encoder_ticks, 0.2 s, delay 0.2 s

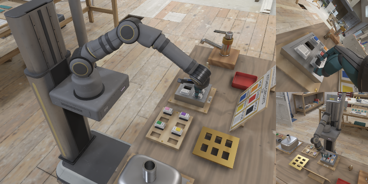R joints -25 49 -22 76 61 65 -109, 533 202 62, 0 0 -100, 1 100 0, 19, tips 13 17 104, 13 59 105, 6 38 55. Torso joints 472. Base. Camera 671 -627 787, -36 66 -66, 89 45 -4
1761,2603,1802,2909,2738,2790,810,19,13,17,104,13,59,105,6,38,55,472,0,0,2048

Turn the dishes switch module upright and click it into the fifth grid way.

1764,2571,1794,2910,2719,2815,828,18,13,18,104,13,60,105,6,38,62,472,0,0,2048
